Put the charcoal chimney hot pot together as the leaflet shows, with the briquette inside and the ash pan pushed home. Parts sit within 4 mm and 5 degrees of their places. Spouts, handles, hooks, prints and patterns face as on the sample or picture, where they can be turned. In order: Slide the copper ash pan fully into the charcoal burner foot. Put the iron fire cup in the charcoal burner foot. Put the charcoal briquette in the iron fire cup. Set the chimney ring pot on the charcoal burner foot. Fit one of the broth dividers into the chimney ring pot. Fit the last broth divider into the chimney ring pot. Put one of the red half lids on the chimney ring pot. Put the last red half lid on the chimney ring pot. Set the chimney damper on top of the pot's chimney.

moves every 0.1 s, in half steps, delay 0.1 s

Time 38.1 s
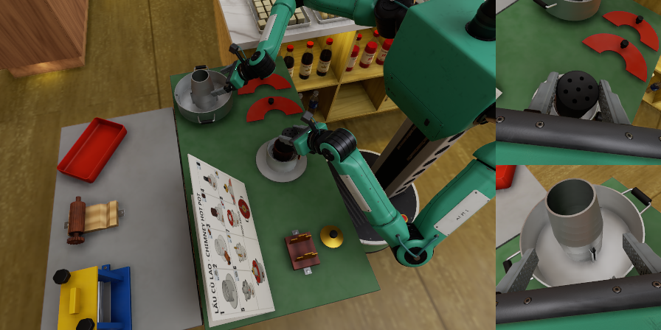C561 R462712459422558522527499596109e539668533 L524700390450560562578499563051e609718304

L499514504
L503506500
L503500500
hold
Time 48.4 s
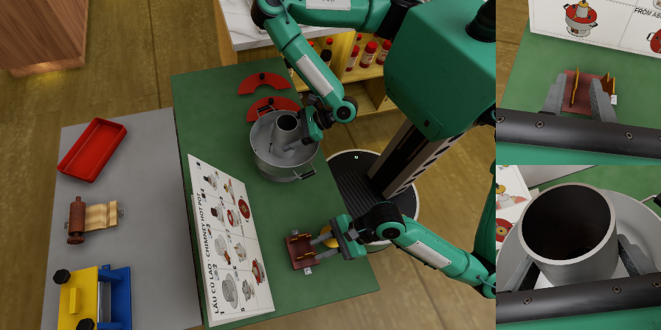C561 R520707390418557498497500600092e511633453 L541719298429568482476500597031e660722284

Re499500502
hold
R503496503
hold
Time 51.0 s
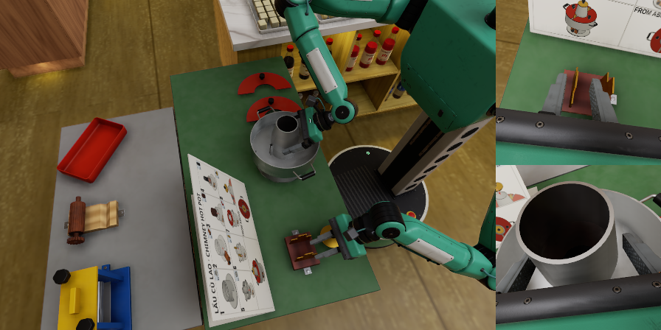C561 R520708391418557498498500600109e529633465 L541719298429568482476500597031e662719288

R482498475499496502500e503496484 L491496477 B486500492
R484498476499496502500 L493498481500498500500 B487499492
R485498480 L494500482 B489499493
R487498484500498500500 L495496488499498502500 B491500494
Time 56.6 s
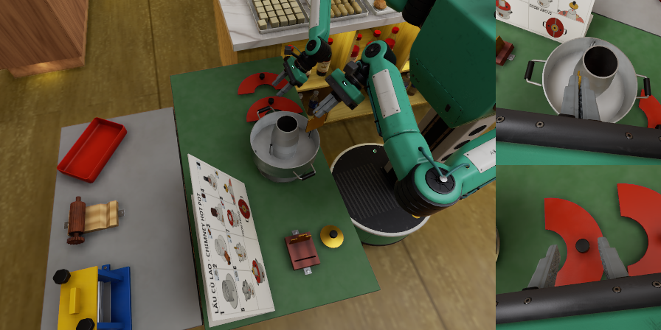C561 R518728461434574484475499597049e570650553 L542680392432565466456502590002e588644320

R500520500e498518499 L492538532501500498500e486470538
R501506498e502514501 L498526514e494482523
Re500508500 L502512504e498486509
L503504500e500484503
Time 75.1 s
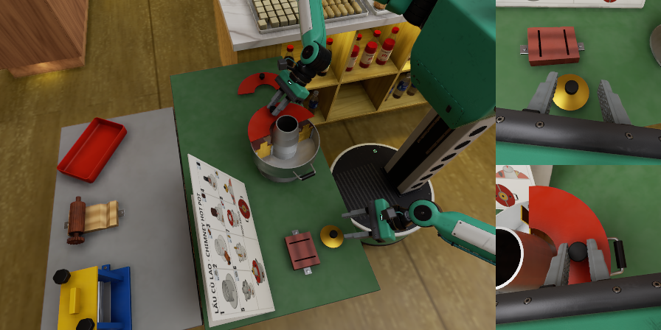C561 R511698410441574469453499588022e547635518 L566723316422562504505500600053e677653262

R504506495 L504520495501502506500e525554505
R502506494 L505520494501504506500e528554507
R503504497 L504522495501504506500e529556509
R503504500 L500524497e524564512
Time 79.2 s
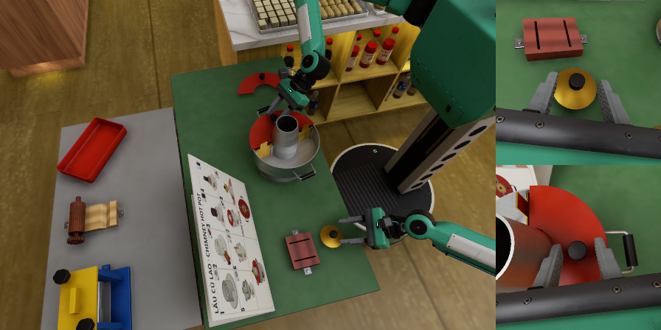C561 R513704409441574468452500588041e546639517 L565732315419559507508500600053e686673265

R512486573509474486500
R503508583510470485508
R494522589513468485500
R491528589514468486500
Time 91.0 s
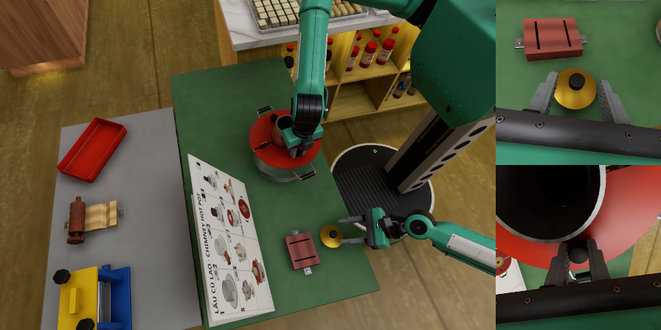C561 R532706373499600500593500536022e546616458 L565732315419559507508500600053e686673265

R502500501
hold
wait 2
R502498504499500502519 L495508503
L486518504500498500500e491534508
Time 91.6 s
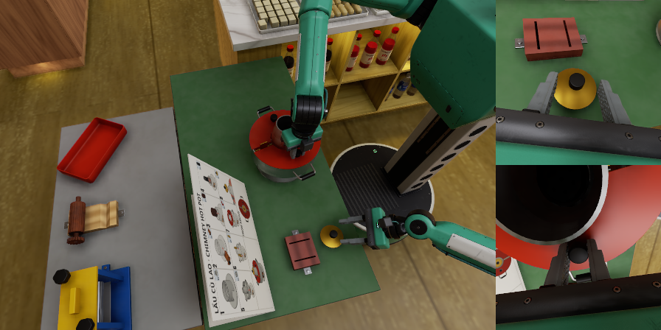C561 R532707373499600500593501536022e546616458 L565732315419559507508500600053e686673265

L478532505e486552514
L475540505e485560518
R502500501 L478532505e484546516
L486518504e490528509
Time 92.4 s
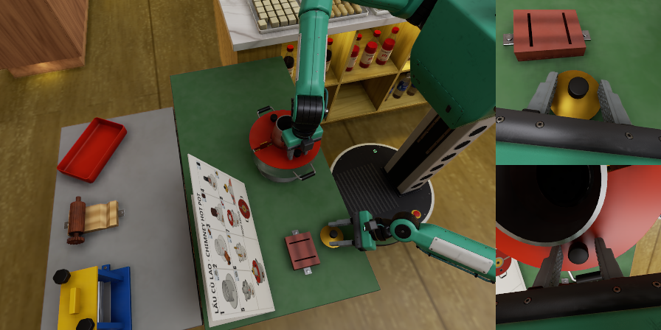C561 R532707373499600500593501536041e546616458 L559741316419559506508500600053e682685268

L502498501500500500460
L502498501500500500460
L502498504500500500476
hold
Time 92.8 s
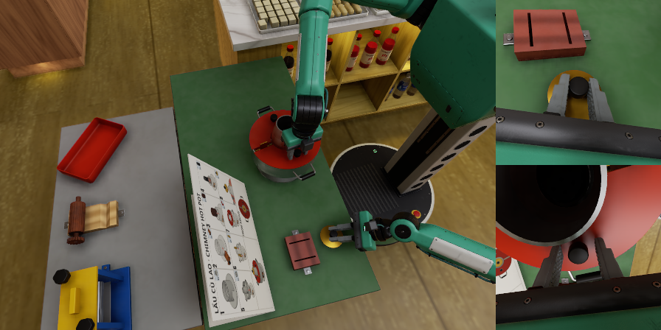C561 R532707373499600500593501536041e546616458 L559741316419559506508500600023e682685268

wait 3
R500486503 L502490501
R501470506 L500478503
R500446510504496501500 L498458506
R497428519506492502538 L498444512499500502500
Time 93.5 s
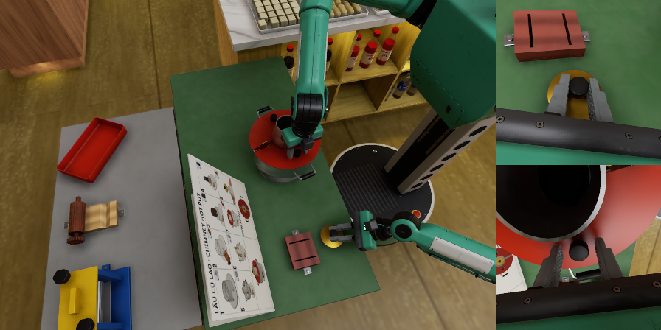C561 R532704373499600500593501536041e547615459 L559739316420559506508500600023e682684268

R492418535509486505500 L496434517
R486420551515480507500 L490428528499502502500
R481434567518474510500 L484426538e464490496
R479450576519472511500 L479426545500502500500
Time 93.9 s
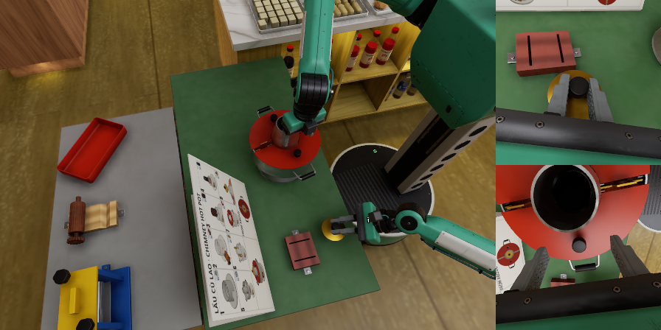C561 R530687381494599508588501547079e550604465 L557725320419559506508500600023e679681267

R476466582521470512500 L475428552500502500500
R475476583521470515500 L473430561
R474486585518470515500e511472540 L471432567500502500500
R474494585517470517500 L467432571500504500500
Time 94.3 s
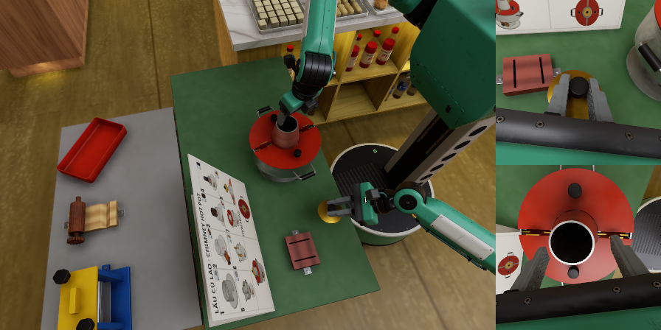C561 R524681397482596520576501565079e553597474 L552711331420559507509500600023e666683268

R474500585517468517500 L465434577
R475504583516468518500 L462436580500504503500e399510531
R474504582515470520500e499506564 L459438583e394504537
R475502583515470520500e494518573 L460438586500504500500e390500544
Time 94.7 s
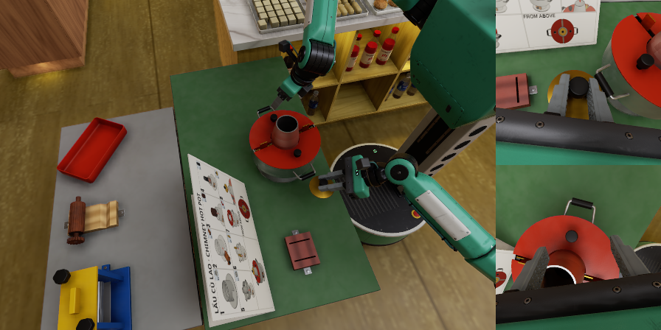C561 R518681414465590525559501580079e554595486 L544698346420559510512500599023e645685274

R474502582513470521500e492532582 L459440590e388496553
R474504582511470522500e497534588 L459440590500504500500e390490557
R473504579511470522500e499544595 L459440590e398484561
R475504578509468523500e501556602 L458440588502504501500e402478564
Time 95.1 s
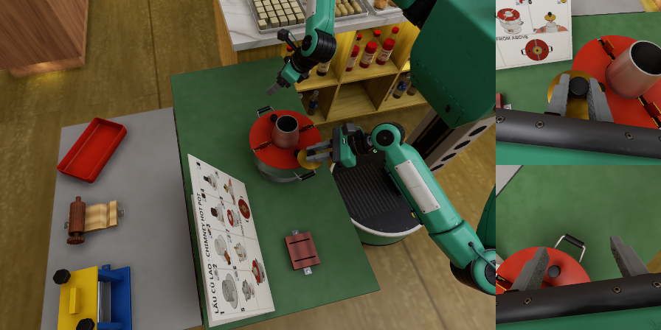C561 R512682431447581523541501591079e554601505 L535686365420559511514500599023e623683286

R474510575506470524500e504572608 L458446588
R477520572506472524500e508584606 L460454586500504500500
R480536561505474519500e511582587 L464478581
R487550547503480515500e509580567 L468502570
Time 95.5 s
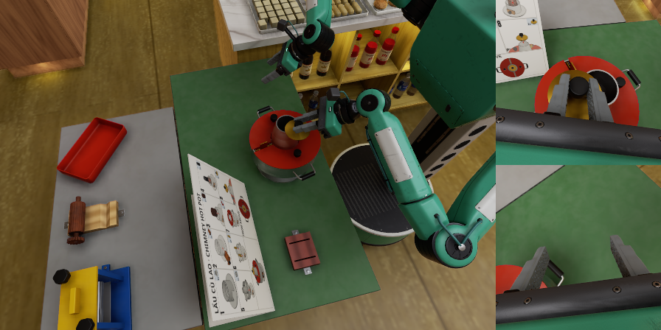C561 R507685446430570514520500598079e556617527 L525676383421559514517500599023e606678300

R494548526502488510500e502560535 L481520544502502501500
R498536509e495536509 L494524516
R501518498500498503500e496512499 L503518500
R503508497
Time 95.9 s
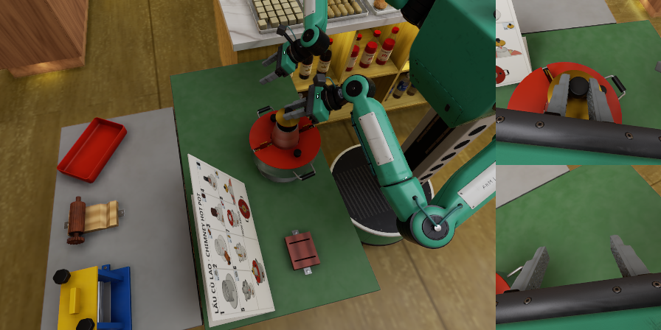C561 R505695451426566510513500599079e556625532 L521680391421559514518500598023e603681305

L503500500
hold
L503498500
hold
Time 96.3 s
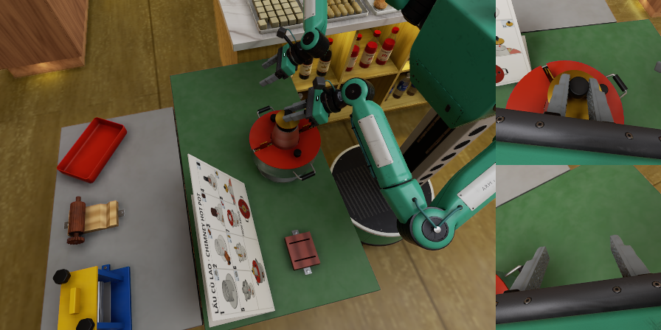C561 R505696451425566509513500599079e556625532 L521681391421559515518500598023e603681305

R504496498
hold
R504496498 L504496498
R504496495 L504496495
R505496494
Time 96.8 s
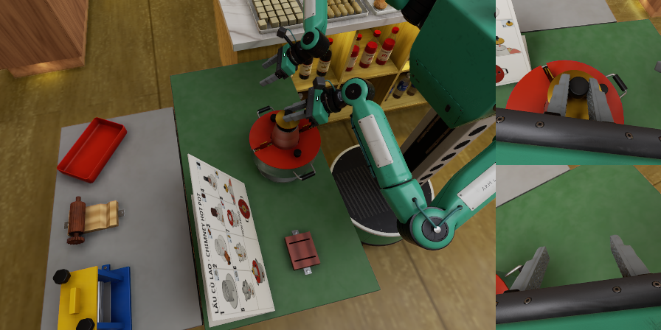C561 R505695451425566509513500599079e556625532 L522681391421559515518500598023e603681305

L505498497
hold
hold
L503500500
L501504498
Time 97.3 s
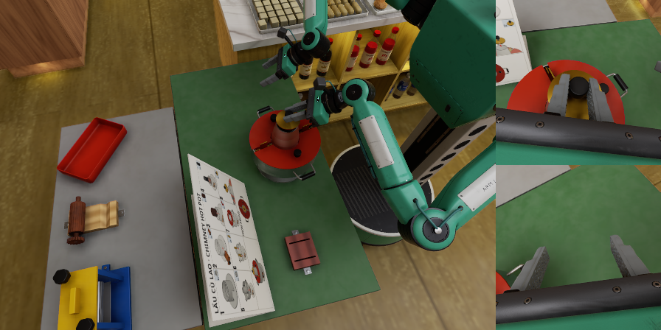C561 R505695451425566509513500599079e556625531 L522681391421559515518500598023e603681304

L503510497
L503514497
L504514498
L504512498
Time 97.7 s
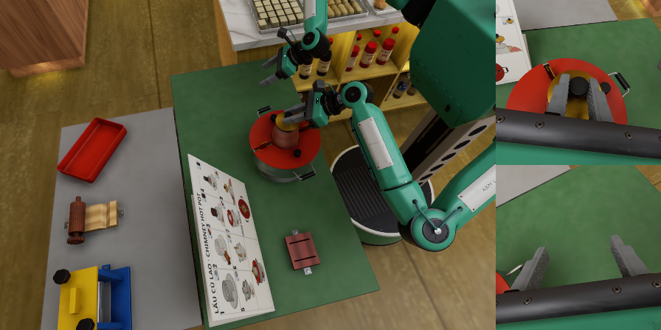C561 R505695451425566509513500599079e556625532 L522684390421559515518500598023e604683304

L504508498
L503506500
hold
L503500500501500498500
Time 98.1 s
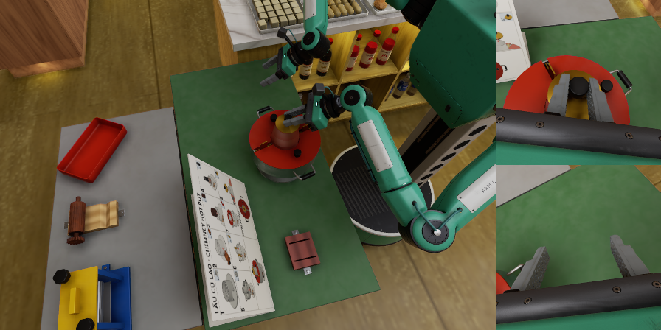C561 R505695451425566509513500599079e556625532 L522686390420559514518500598023e605684304

hold
hold
L501502498500500500525
hold
hold
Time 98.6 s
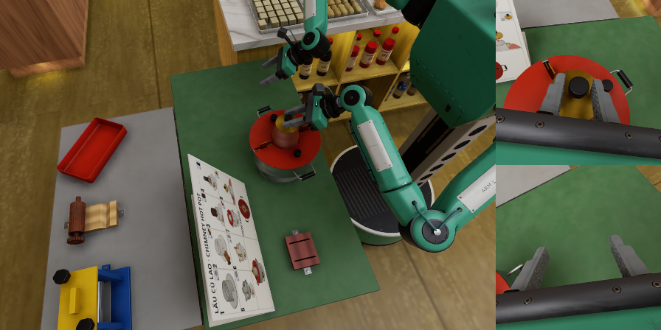C561 R505695451425566509513500599079e556625531 L522686390421559514518500598045e605684304

hold
L506496499
L511488496
L518478491
L530466473
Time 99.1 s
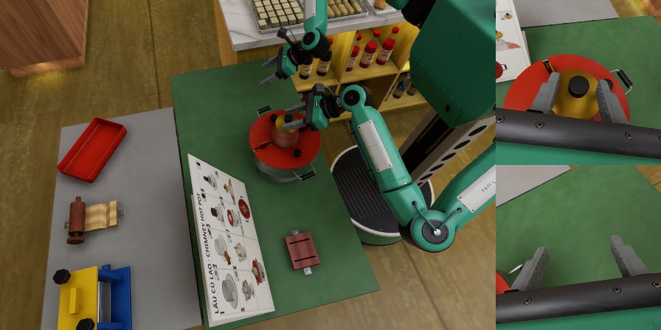C561 R505695451425566509513500599079e556625532 L522685390421559514518500598048e605684304

L541460451500500500532
L546464426
L544474409
L542486400e582488420
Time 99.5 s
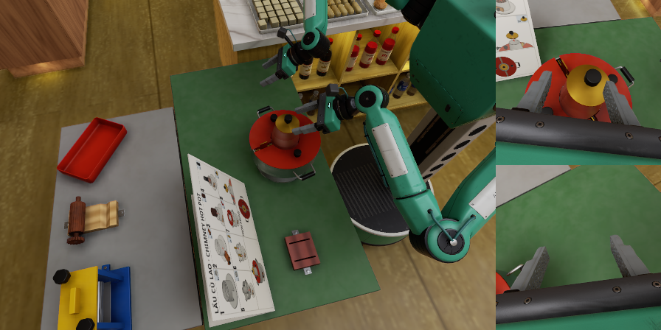C561 R505695451425566509513500599079e556625532 L529679381421559515518499598078e611681296

L537494396500500503500e592486423
L536496394
L536498394499500502500
L534498396
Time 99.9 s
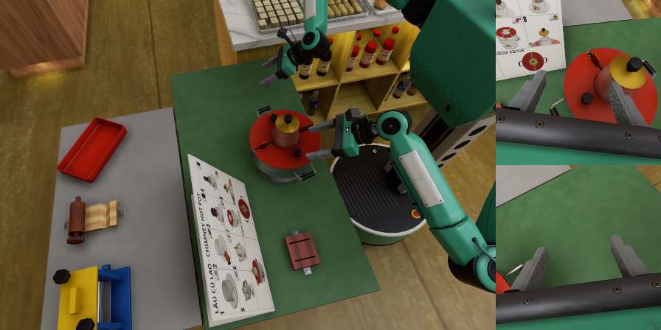C561 R505695450425566509513500599079e556625532 L538677357420558515518499598080e635677276

L531498403
L524498424
L517498449
L509498474
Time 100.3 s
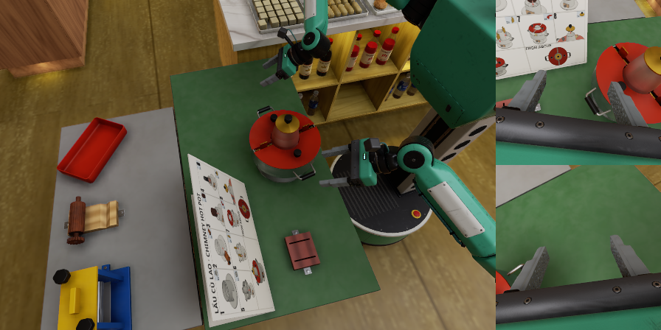C561 R505695450425566509513500599079e556625531 L544677339420558515518500598080e651674269

L505498488499500502500
hold
hold
hold
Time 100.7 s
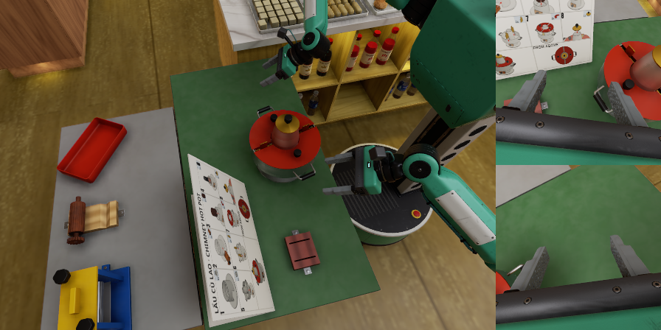C561 R505695450425566509513500599079e556625531 L544677336420558514518500598080e653674268

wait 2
L502500504
hold
L500498503
L502498501
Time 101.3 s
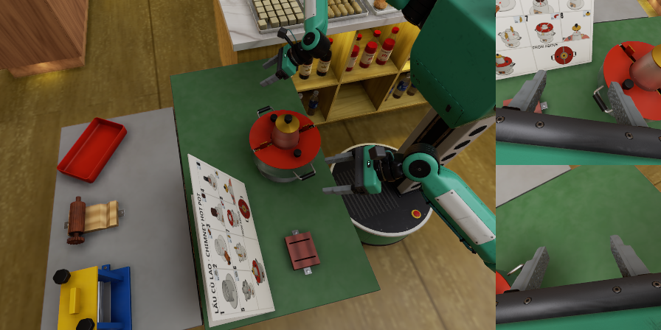C561 R505695450425566509513500599079e556625531 L544677337420558514518500598080e653674268

hold
hold
hold
hold
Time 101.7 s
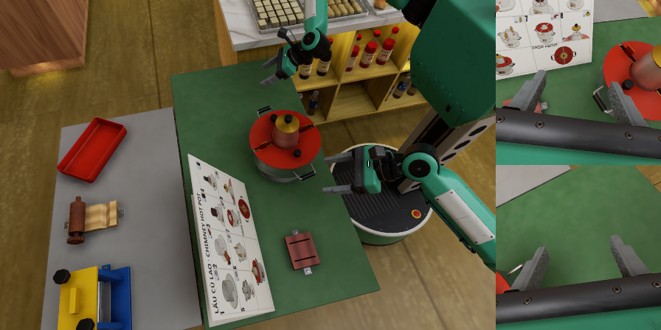C561 R505695450425566509513500599079e556625531 L544677337420558514518500598080e653674268

hold
hold
hold
hold
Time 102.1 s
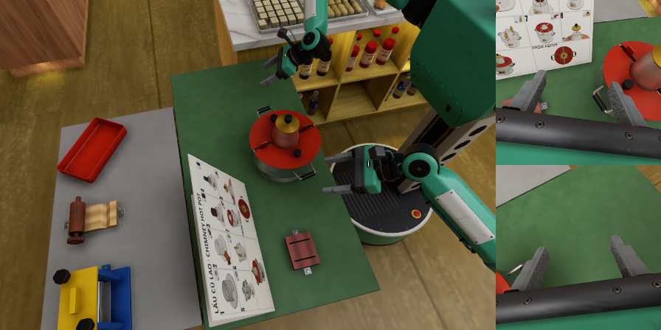C561 R505695450425566509513500599079e556625531 L544677337420558514518500598080e653674268

done
